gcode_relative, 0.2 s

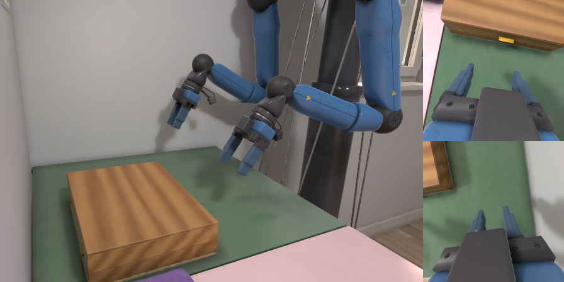R 409 -210 147, 46 0 -89, 0 -100 0, 38. L 396 158 128, 57 0 -82, -1 -100 0, 80. Base. Camera 814 795 410, -46 -84 -29, -88 47 5

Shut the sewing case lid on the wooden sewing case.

M2
